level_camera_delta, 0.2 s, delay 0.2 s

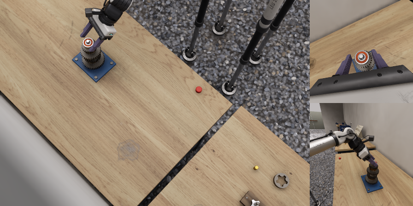R -225 1337 690, -60 71 -37, -53 0 85, 60. Base. Camera 1528, 2 95 32, 100 -2 0

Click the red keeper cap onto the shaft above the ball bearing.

R523493503 B500500500
